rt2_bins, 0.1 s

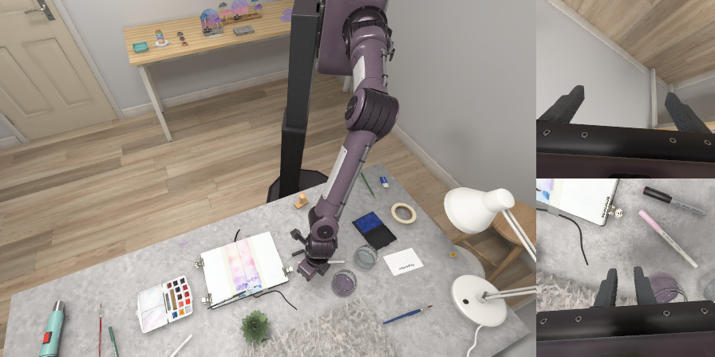R 5 -706 875, 0 -1 -100, 58 82 -1, 22. L 306 517 978, 22 52 -82, -94 34 -4, 110. Base. Camera -78 -1030 1776, -10 60 -79, 99 15 -1

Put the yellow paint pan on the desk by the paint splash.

0 128 128 128 128 128 128 204 128 128 128 128 128 128 0 141 143 138
